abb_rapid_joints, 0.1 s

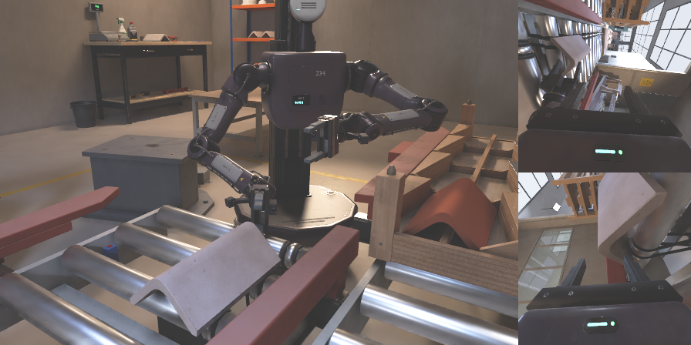R joints 15 36 -44 90 48 -20 -57, 656 -298 496, 97 -25 1, 1 0 -100, 72. L joints 64 33 -85 111 6 -25 -23, 541 -136 653, 62 -78 -8, 5 -7 100, 74. Torso joints 288. Camera 1549 -483 919, -93 19 -31, 20 98 0
T_ROB_R: MoveAbsJ [14.9,35.8,-43.6,90.1,47.6,-20.1,-56.8], vmax, fine, tool0;
T_ROB_R: g_MoveTo 71.6;
T_ROB_L: MoveAbsJ [64.5,33.2,-84.7,110.9,6.3,-24.6,-23.3], vmax, fine, tool0;
T_ROB_L: g_MoveTo 73.6;
Set_torso [287.9];

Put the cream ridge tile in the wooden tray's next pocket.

T_ROB_R: MoveAbsJ [17.4,35.7,-42.2,85.0,43.4,-18.5,-53.2], vmax, fine, tool0;
T_ROB_R: g_MoveTo 31.6;
